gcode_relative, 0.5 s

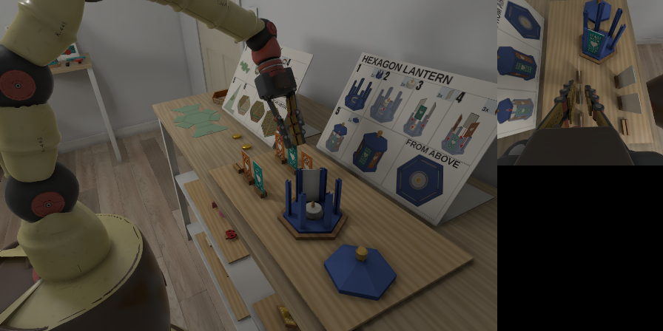R 597 -95 110, -5 -53 -85, -99 10 0, 20. Camera 131 -685 496, 42 75 -52, 85 -53 -8

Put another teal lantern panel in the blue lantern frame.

G91 G1 X0.0 Y0.0 Z0.0 A0.0 B0.0 C0.0 S0.0
